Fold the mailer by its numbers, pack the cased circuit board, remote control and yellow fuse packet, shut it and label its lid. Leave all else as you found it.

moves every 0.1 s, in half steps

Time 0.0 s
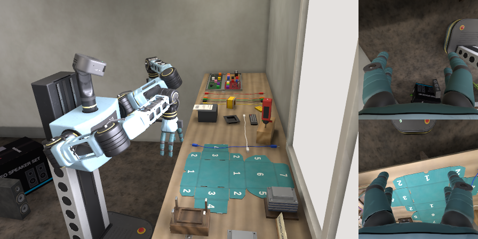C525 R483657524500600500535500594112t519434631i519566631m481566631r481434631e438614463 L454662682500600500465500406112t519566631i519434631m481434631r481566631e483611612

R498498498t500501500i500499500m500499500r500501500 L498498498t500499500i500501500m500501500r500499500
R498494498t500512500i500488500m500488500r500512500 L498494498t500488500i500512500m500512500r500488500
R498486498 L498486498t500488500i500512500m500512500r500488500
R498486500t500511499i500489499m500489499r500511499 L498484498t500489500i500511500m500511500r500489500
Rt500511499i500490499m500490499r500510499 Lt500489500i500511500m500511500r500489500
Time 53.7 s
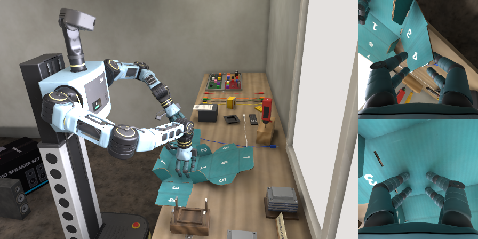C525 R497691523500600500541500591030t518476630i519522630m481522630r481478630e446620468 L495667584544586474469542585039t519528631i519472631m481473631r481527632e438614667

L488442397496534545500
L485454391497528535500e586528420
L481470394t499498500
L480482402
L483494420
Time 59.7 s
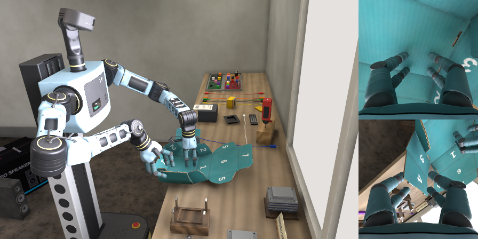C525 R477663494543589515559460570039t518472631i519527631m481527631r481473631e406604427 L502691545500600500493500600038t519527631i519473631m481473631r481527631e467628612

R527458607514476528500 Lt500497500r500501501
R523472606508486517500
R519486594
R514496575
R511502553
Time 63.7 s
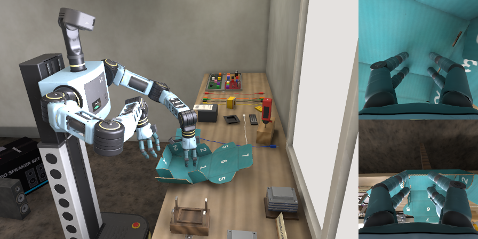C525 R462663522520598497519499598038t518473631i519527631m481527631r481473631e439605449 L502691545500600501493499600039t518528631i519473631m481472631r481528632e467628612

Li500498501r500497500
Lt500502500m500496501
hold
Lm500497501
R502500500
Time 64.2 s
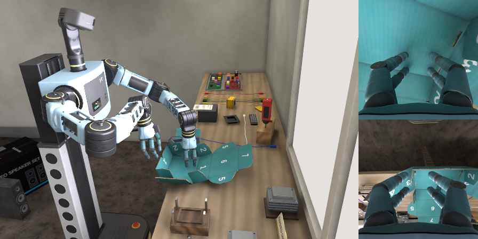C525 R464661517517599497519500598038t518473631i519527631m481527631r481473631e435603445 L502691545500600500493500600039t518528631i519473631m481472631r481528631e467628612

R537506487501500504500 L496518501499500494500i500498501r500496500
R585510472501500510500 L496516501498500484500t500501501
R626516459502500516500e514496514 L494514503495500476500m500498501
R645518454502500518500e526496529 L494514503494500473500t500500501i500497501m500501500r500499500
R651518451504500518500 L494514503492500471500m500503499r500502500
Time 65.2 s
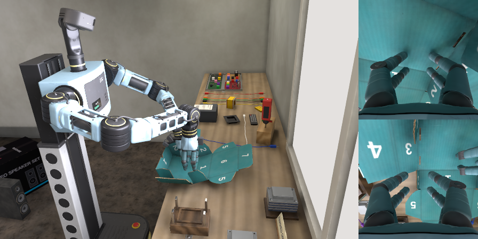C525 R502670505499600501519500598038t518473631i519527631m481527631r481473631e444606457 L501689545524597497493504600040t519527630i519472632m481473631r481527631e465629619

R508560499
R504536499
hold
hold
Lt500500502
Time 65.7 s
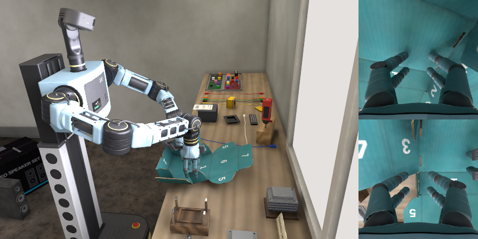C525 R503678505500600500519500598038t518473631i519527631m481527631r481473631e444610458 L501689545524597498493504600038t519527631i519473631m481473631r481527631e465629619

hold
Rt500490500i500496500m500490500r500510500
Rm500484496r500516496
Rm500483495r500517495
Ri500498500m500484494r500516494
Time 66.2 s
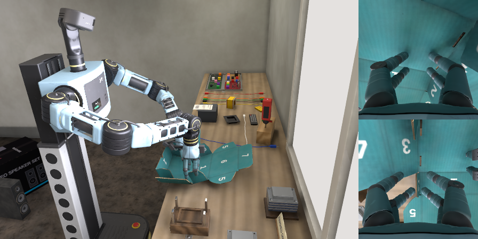C525 R503678505500600500519500598043t518464631i519523631m481512628r481488628e444610458 L501689545524597498493504600038t519527631i519473631m481473631r481527631e465629619

Rm500486495r500514495
Rm500488495r500512496
Rm500487494r500513495
Rm500487493r500513493
Rr500513493
Rm500487493
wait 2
R486498504
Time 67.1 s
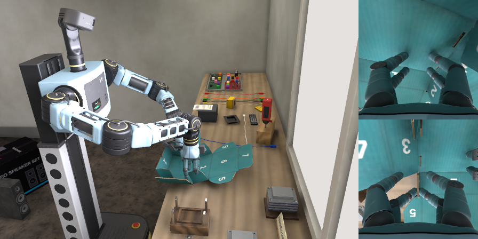C525 R503678505500600500519500598043t518463631i519523631m481507627r481493627e444610458 L501689545524597498493504600038t519527631i519473631m481473631r481527631e465629619

R469496510500500498500 Lt499500502
R452500515499500496500e484494472
R440506520499500496500
R436518519499500496500
R438528517 L502522500t500499501
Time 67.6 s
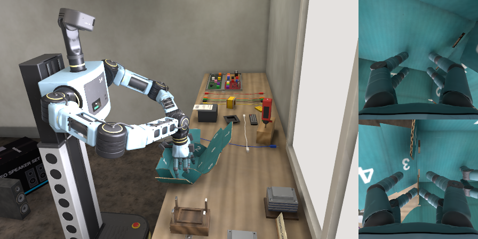C525 R494678507503600500519500598043t518463631i519523631m481507627r481493627e441609453 L500689545523597498493504600038t518527632i519473631m481473631r481527631e465629619

R445534514500500498500
R457536508500500498500
R473526506
R486516502
Lt501500501
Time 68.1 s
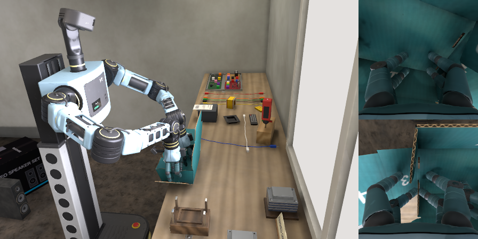C525 R486684509505600499519500598043t518463631i519523631m481507627r481493627e438612450 L500689545523597498493504600038t518527631i519473631m481473631r481527631e465629619

hold
hold
hold
Rt500517500i500491500
Rt500519501i500484495
Rt500520498i500484494
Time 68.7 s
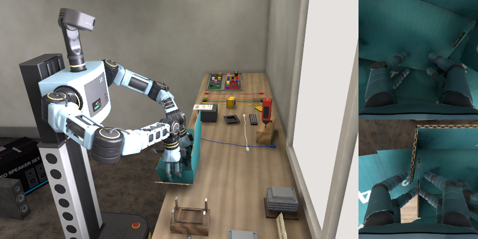C525 R486684509505600499519500598023t518476632i519516630m481507627r481493627e438612450 L501689545524597498494504600038t519527631i519473631m481473631r481527631e465629619

Rt500521496i500484494
Rt500520495i500487495 Lt500499501
hold
Rt501520492i500487494
Rt501520491
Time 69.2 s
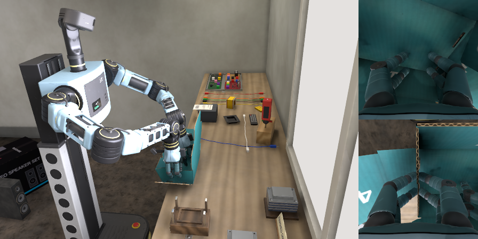C525 R486684509505600499519500598000t518493630i519507628m481507627r481493627e438612450 L501689545524597498494504600038t519527631i519473631m481473631r481527631e465629619

hold
Ri500484492
hold
hold
R498508502496500486500 L496468503498510500500e508480515
R498512500494500471500 L491416509499520504500
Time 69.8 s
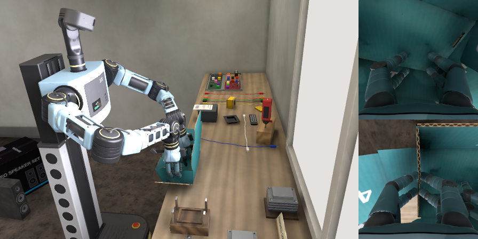C525 R486684509507600499519500598000t519495630i519509628m481507626r481493627e438612450 L500689545523597498495504600037t518527632i519473631m481473631r481527631e465629619

R496514501493500461500 L486370530493530509500
R494518501492500457500 L477356556486532512500t500501499
R494522501492500457500 L479368582476530515500
R496522503492500459500e489514493 L484388605468526517500
R496520503494500471500 L500422629457516514500
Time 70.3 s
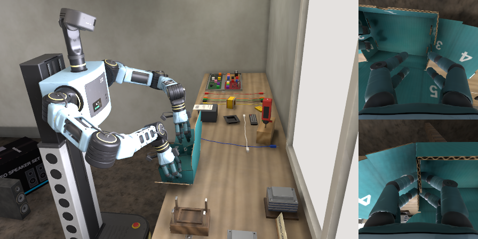C525 R486686509536593493519500598000t519497629i519511629m481506626r481493626e434613447 L497663557513597482514516598038t519527631i519473631m481473631r481527631e464618638

L514454649447504511500
R498512500499500494500 L526476662441496510500
R498510498 L529492664439490508500
L524528648438480504500
L518568629437468501500
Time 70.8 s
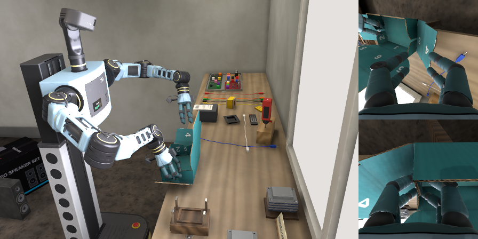C525 R486686510543590492519499598000t518498629i519511629m481506626r481493626e434614446 L500657585507585448512551585038t519527631i519473631m481473631r481527631e439610668

L511598595439460500500
L505606564445460499500
L499592522451470499500
L496574488459482496500e499544490
L493552461469492494500
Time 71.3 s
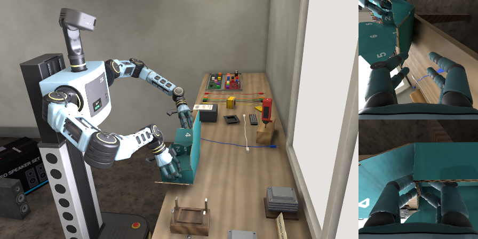C525 R486686510543590492519499598000t518498629i519511629m481506626r481493626e434614446 L502677599523555419494583555038t519527631i519473631m481473631r481527631e429611672

L488536445477496493500
L487516437481502491500e500554482
L489500435478504487500e493556481
L488486431476506485500e487560480
L488478427474506487500e485564476
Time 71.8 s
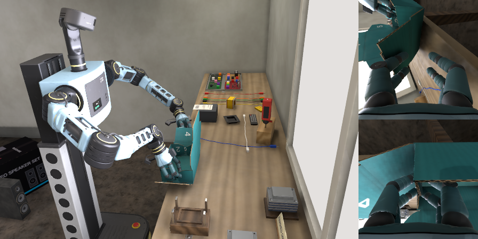C525 R486686510543590492519499598000t518498629i519511629m481506626r481493626e434614447 L501680587525538411501592540038t519527631i519473631m481473631r481527631e428622668

L488472425481510491500e492562471
L490470427491516493500e508544473
L490468427510522499500e532512480
L488468429527524502500e553482487
L489468433545524504500i500499500
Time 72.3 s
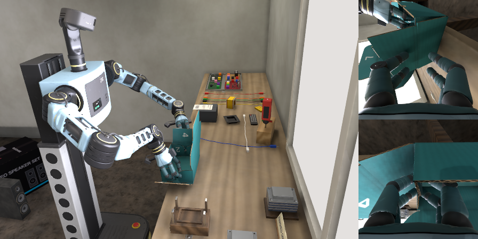C525 R486686510543590492519499598000t518498629i519511629m481506626r481493626e434614447 L499675573517533407508593535037t519527631i519474631m481473631r481527631e431628663

L490472443559522504500
L491482453565516503500i500498501
L495492462567512501500i500497501
L495506466569510501500i500496501
L498514472568508499500i500495501
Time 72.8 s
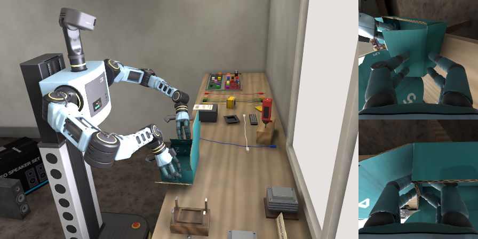C525 R486686510543590492519499598000t518498629i519511629m481506626r481493626e434614447 L496672562503571430514569571036t519527631i519475631m481473631r481527631e446621658

L501522478563508499500i500495501
L500528482556506498500
L500534484550508499500i500497501
L498538484548508497500
L496540486546504496500
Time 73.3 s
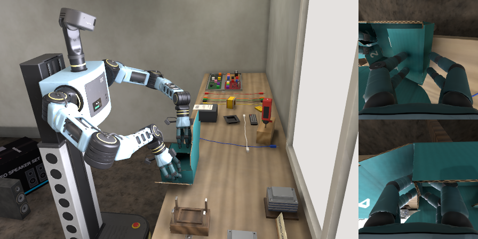C525 R486686510543590492519499598000t518498629i519511629m481506626r481493626e434614447 L497678559501593464519536591041t519527631i519471631m481473631r481527631e458621645

L494540487548500493500
L494538489545498492500i500501500
L495534491541498492500
L497522494529498494500i500503500
L498512498
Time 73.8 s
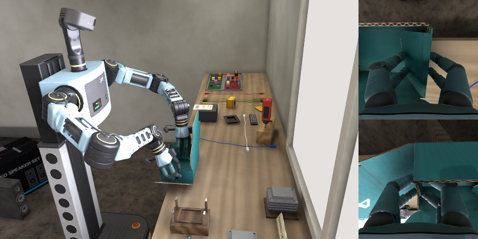C525 R486686509543590492519499598000t518498629i519511629m481506626r481493626e434614447 L496685557505600493519506598041t519527631i519470632m481472631r481527631e465623632

Li500503500
Li500503500
Li500503500m500501500
hold
Lt500499500i500503499r500498500
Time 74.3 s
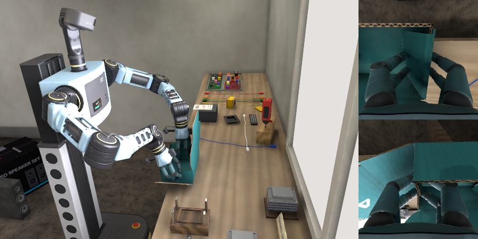C525 R486686510543590492519499598000t518498629i519511629m481506626r481493626e434614447 L496686557506600495519503598040t519527631i519472632m481473631r481527631e465623631

L500502502504500499500t500495500i500502499m500505500r500494500
L505504503506500499500i500501500
L505504505508500499500t500495500i500501500m500500499r500499500
L505506507t500495499i500510498m500510498r500490497
L503506508t500484494i500528490m500527490r500473489
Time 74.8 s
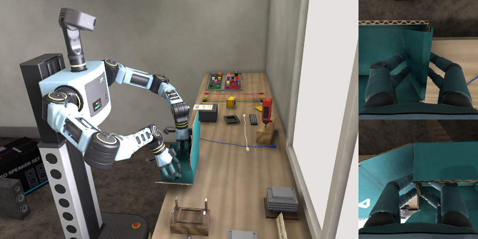C525 R486686509543590492519499598000t518498629i519511629m481506626r481493626e434614447 L497686558506600499519500598029t519520630i519475631m481477631r481520631e466623630

L501506508t500475488i500541479m500541479r500461478
L501504506t500476487i500536480m500536478r500462476
L499504506t500479489i500530483m500532481
L499504504t500485492i500521488m500524485r500471480
L499504504t500486493
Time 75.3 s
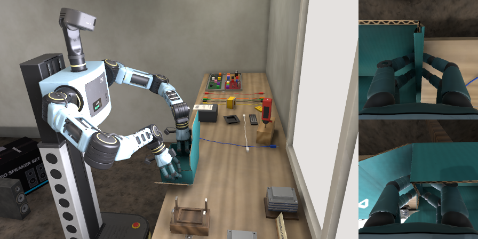C525 R486687509543590492519499598000t518498629i519511629m481506626r481493626e434614446 L497688560507600499519500598003t519510626i519491626m481491626r481510627e465623630

L499504504
L501504504
L501506504
L501508504
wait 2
R500502502t501510495i500486494m500491496r500509496
R501496504t500503499i500496499m500497499r500503499
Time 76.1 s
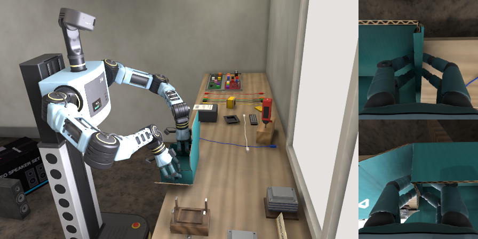C525 R486686509543590492519499598000t518498629i519511630m481507626r481493626e434614447 L497688560507600499519500598003t519510626i519491626m481491626r481510627e465623631

R501488506t500499500i500501500m500501500r500499500
R501478504499500504500t500497500i500503500m500503500r500497500
R500452500504500526500i500503500m500503500r500497500 L499508504
R499420494510500547500
R496386482525498547500t500499500i500500499m500499500
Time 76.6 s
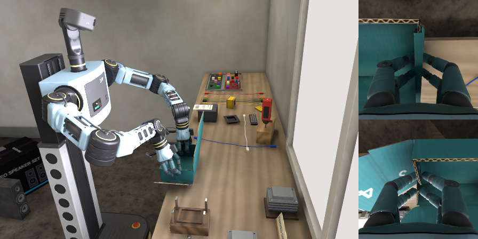C525 R486680509532594494519500598004t518494630i519515630m481510627r481489627e435610446 L497688560507600499519500598003t519510626i519491626m481491626r481510627e465623631

R491366467537496533500i500497500m500496500r500501500
R485372431549496518500t500494500m500498501r500503501
R480392402554496511500t500493501i500500501m500502503r500500503
R484428415543498506500t500493501m500505503r500497503
Ri500502501m500505503r500496503
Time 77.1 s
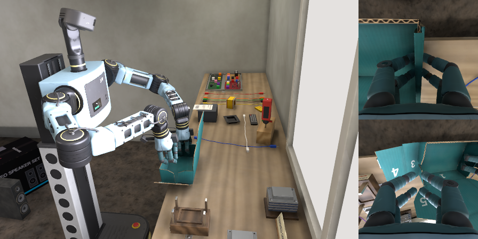C525 R482657497516596524518473594010t518487631i519513630m481510629r481489629e417602431 L497688560507600499519500598003t519510626i519491626m481491626r481510627e465623631

Rm500504502r500496502
R500496498502500500500m500503501
Rt500499500
Ri500501500
Rm500501500 Li500521489m500525484r500471480
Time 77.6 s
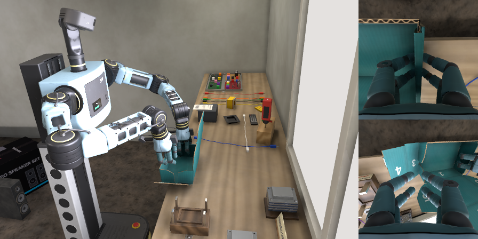C525 R482655494516594529518469593014t518485631i519515631m481514631r481485631e414602430 L497688560507600499519500598003t519510626i519491626m481491626r481510627e465623631

R500500502
R499500496502500500500t500494500i500506500m500507500r500493500
R493506461515504494500t500488500i500512500m500512500r500487500
R485514421533508489500m500511500r500489500
R477526394548514483500
R477536388556518478500
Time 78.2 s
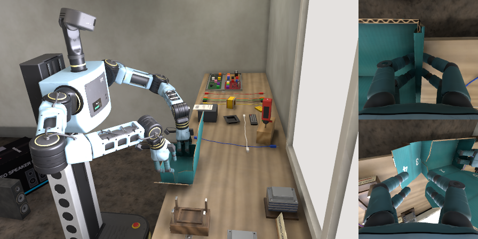C525 R480657485522588542520454587036t518474631i519526631m481526631r481474631e401602426 L497688560507600499519500598003t519510626i519491626m481491626r481510627e465623631

R476560400563524473500
R480578416567528471500
R488576439553526477500
R493560463538522485500
R496542484527516490500
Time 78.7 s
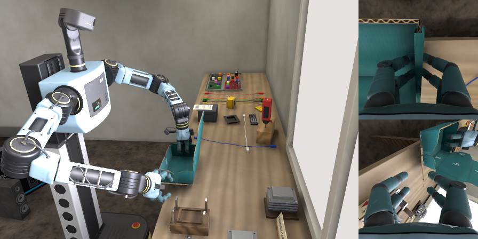C525 R477670469543559568521420556038t518473631i519527631m481527631r481473631e386602424 L497688560507600499519500598003t519510626i519491626m481491626r481510627e465623631

R497532496524512495500
R498530498522510495500
R498530502522508495500e503536506
R498530502522508495500e491552509
R497532506523508493500e482574517
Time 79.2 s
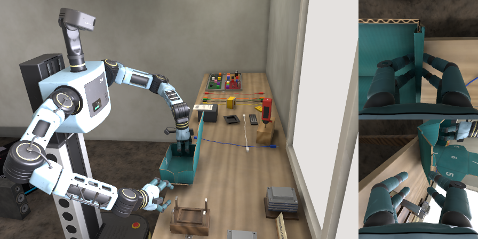C525 R477677469550545574521411541038t518473631i519527631m481527631r481473631e386608425 L497688560507600499519500598003t519510626i519491626m481491626r481510627e465623631

R500538518529508488500e481594527
R503540534528508484500e484598532
R509536549522506487500e489588536
R512518561512502486500e490572534
R515494569503498479500e488558530
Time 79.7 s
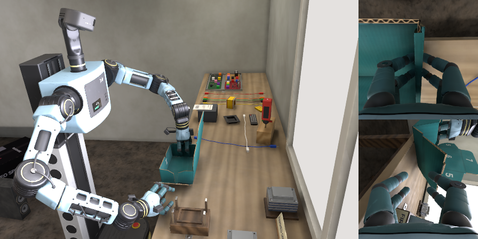C525 R478683474556529578515404525038t518473631i519527631m481527631r481473631e383626431 L497688560507600499519500598003t519510626i519491626m481491626r481510627e465623631

R516474571499496476500e485546526
R516464572498498482500e487536522
R516464572495496493500e496524517 Li500520489r500471479
R516464571488490502500e515506504
R515464569481484507500e535484489
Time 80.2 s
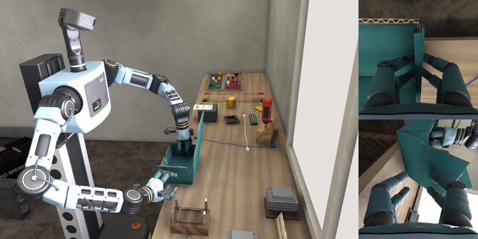C525 R482677490556524579504404527038t518473631i519527631m481527631r481473631e382633435 L497688560507600499519500598003t519510626i519491626m481491626r481510627e465623631

R515464569473480512500
R513466567464478517500i500501500
R512470561451478523500
R511476551443480526500
R510486541439486529500
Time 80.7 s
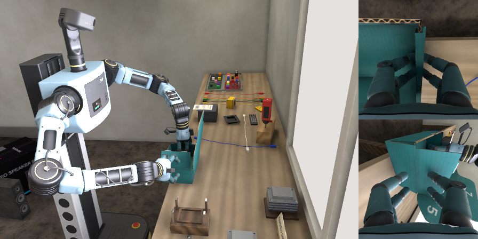C525 R484671504538552576509416553036t518473631i519525630m481527631r481473631e396624431 L497688560507600499519500598003t519510626i519491626m481491626r481510627e465623631

R509498533437490527500i500503501
R510508529437492525500
R509516525439492523500i500505502
R509524519444492522500i500505501 Li500519490m500525483
R506530515448492519500i500504501
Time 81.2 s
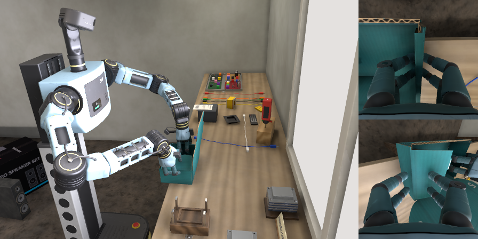C525 R486674509521585549516448584038t518473631i519527631m481527631r481473631e413623436 L497688560507600499519500598003t519510626i519491626m481491626r481510627e465623631

R506536515454492518500
R504538516456494516500
R502542516456498514500
R500540514455502510500i500500501
R500538512455502508500i500499500
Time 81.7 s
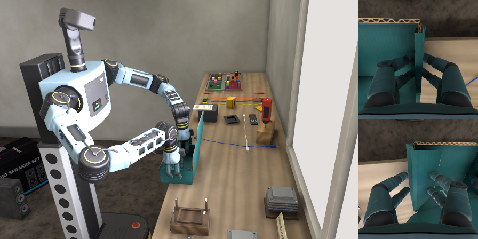C525 R486682511510598520517479596042t518473631i519531632m481527631r481473631e427625446 L497688560507600499519500598003t519510626i519491626m481491626r481510627e465623631

R499530508463502507500i500497500
R499518506475502506500
Ri500496499
hold
Ri500497499
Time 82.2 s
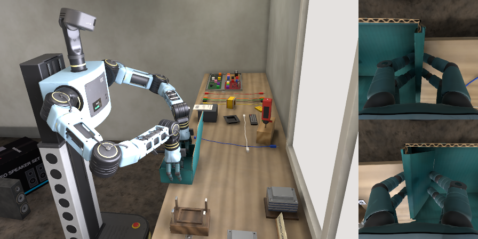C525 R486685512507600502519496598039t518473631i519528631m481527631r481473631e433626452 L497688560507600499519500598003t519510626i519491626m481491626r481510627e465623631

Ri500497500
Rt500504500i500499500m500496500r500505500
R500502498498500500500t500505500
R501504494494500501500t500505500i500500499m500499500r500502500
R501506492t500504499i500491498m500492498r500508498
R501506492t500514495i500473491m500474491r500525490
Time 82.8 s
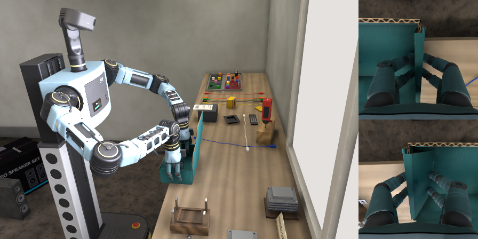C525 R486686511507600500519499598034t518478631i519528631m481526631r481477631e433625453 L497688560507600499519500598003t519510626i519491626m481491626r481510627e465623631

R499506492498500500500t500524489i500460481m500461480r500538479
R499506494t500524487i500463479m500464478r500538476
R497504496t500519490i500475486m500474485r500533479
R498504498t500520490i500476486m500475485r500534478
R497502496t500520491
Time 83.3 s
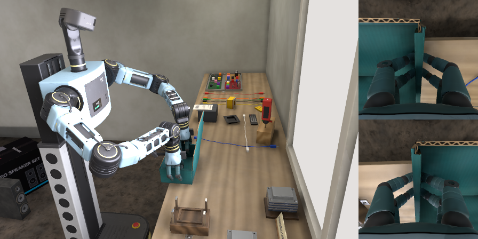C525 R486687509506600499519500598003t518489626i519508625m481508625r481489627e433626452 L497688560507600499519500598003t519510626i519491626m481491626r481510627e465623631

R497504496
Rm500473483 Li500518491r500470479
R498508498
hold
R498510498
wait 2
R502504498t500516492i500477487m500475486r500529481 L498502498t500489495i500515494m500523486r500473482
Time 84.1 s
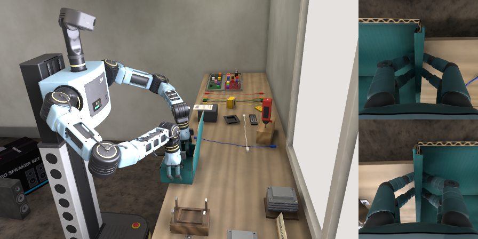C525 R486687509507600499519499598003t518490627i519509626m481509627r481490628e433626452 L497688560507600499519500598003t519510626i519491626m481491626r481510627e465623631

R506500497t500510495i500484493m500483492r500522488 L499496494500498500500t500495498i500507498m500516492r500480488
R521496493t500507497i500490496m500488495r500517491 L515494492t500498500i500501501m500510495r500485492
R543496490500498500500t500505498i500494498m500492497r500514494 L535494489t500500501i500497502m500507497r500488494
R569496488t500503499i500496499m500494498r500511495 L563494485t500501501i500496502m500504498r500491495
R581498487t500502499i500498500m500496499r500509496 L577496485500498498500t500502501i500496501m500503499r500493497
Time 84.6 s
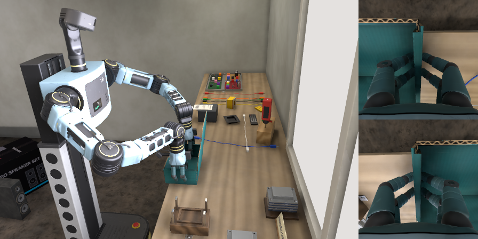C525 R493687507506600499518500598005t518489628i519510627m481510627r481489628e435625454 L502687559506600499518500598008t519511628i519487629m481489627r481510627e466623628

R571502490500498498500t500502500i500499501m500497500r500508497 L569502487t500503501i500501498m500500501r500494497
R552508493i500500501m500498500r500507497 L547510491500498498500i500501498r500498499
R526514496t500501500m500498500 L524514495t500502500i500501499r500498500e507496479
R510518499i500500499r500506498 L510516497t500496500i500504500m500506499r500493499
R504520499i500500499r500505499 L504516497t500496500m500505499r500493499
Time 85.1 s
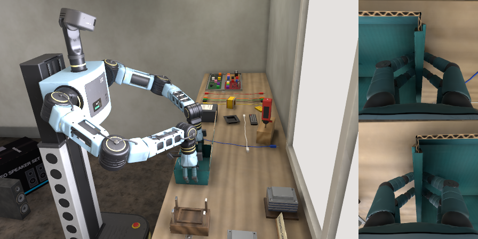C525 R503688505506600499517500598007t518489628i519512629m481511629r481490628e439624459 L512689557507600500517499599010t519514628i519488627m481489628r481512628e468622622

R502518502m500498499r500504499 L502514498i500503500
R500514502 L500512498r500493498
R498512502i500500501 L498512498
L498510498
Rt501500500r500504499 Li500501500
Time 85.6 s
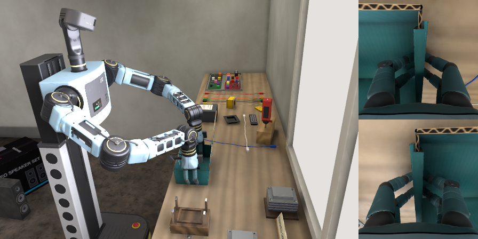C525 R503691505507600499518500598008t518488628i519512629m481512629r481490628e439625460 L513691557507600499517499599007t519512629i519489628m481490628r481511629e468622621

Ri500497499m500499500 Lm500503499
Rr500503499
Rt500503499i500495498m500496499r500507498
Rt499503500i500496499
Rt500501500i500498500m500498500r500503499 Lt500499500i500501500m500501500r500497499
Rt500499500i500501500m500501500r500499500 Lt500499500i500499500m500499500r500499500
R498504502t500497500i500503500m500503500r500497500 Lt500502500i500498500m500498500r500502500
Rt500495500i500505500m500505500r500496500 Lt500504500i500495500m500496500r500504500
Rt500489501i500512502m500511501r500489501 Lt500512501i500487502m500489501r500511501
